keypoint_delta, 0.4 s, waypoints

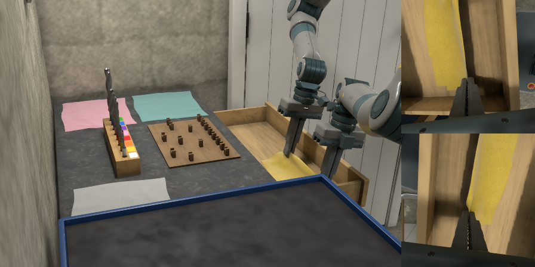R 271 641 1287, -20 98 -6, -93 -21 -29, 3. L 333 642 1091, -20 98 -6, 94 21 28, 2. Camera 1378, 0 41 91, 100 1 0

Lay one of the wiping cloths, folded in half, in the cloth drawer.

R519516507496499499504501501 L519516506496500498504502500
